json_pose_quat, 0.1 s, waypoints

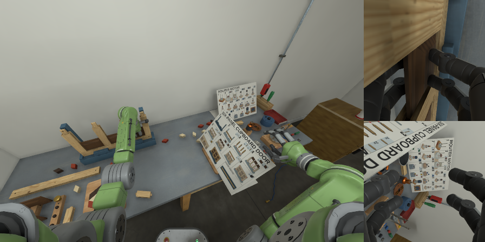R 455 -402 360, 89 13 -44, 43 13 89, 58, tips 18 -37 146, 18 37 146, -18 37 147, -18 -37 146. L 676 304 155, 32 10 -94, -88 -32 -34, 7, tips 18 11 145, 18 -13 148, -18 -13 147, -18 11 145. Base. Head 0 45. Camera 111 -1 826, 71 0 -71, 0 -100 0
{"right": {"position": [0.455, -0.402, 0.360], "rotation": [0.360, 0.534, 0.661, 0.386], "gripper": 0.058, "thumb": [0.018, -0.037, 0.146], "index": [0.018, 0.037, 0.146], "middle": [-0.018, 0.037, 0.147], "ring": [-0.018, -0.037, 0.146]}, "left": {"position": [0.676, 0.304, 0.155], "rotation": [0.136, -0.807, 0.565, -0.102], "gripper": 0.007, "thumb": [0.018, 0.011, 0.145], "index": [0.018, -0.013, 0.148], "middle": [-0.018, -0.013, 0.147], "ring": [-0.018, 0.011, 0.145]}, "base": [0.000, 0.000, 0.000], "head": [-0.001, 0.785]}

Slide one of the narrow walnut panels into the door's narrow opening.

{"right": {"position": [0.456, -0.402, 0.359], "rotation": [0.362, 0.531, 0.665, 0.382], "index": [0.018, 0.037, 0.147], "ring": [-0.018, -0.038, 0.146]}, "left": {"position": [0.679, 0.305, 0.153], "rotation": [0.134, -0.807, 0.566, -0.102], "gripper": 0.013, "thumb": [0.018, 0.014, 0.146], "index": [0.018, -0.016, 0.148], "middle": [-0.018, -0.016, 0.148], "ring": [-0.018, 0.014, 0.145]}, "base": [0.000, 0.000, -0.001], "head": [0.011, 0.784]}
